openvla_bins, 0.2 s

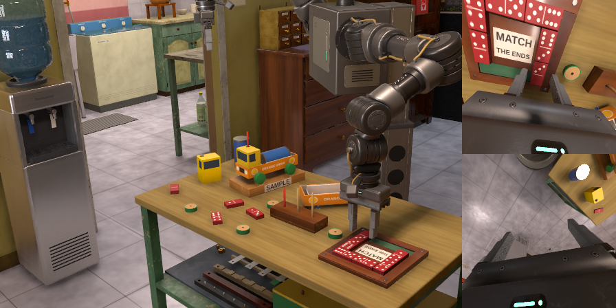R -81 -390 1898, 5 94 34, 10 33 -94, 110. L 321 183 1295, 4 94 34, -69 -22 69, 46. Base. Camera 666, -5 -94 -34

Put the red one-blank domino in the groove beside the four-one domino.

128 128 128 128 128 128 255 108 117 124 129 133 129 107 128 128 128
